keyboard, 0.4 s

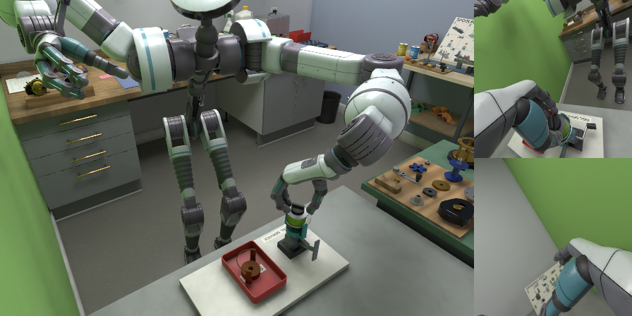R -262 218 623, 89 38 -26, -20 -19 -96, 119, tips 21 -14 152, 30 130 154, 6 130 155. L 155 564 647, 1 100 1, 96 -1 -27, 38, tips 21 -29 153, 34 -87 155, 9 -87 154. Base. Camera 735, 0 54 84, 100 0 0

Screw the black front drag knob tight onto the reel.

L> a1 w2 q39
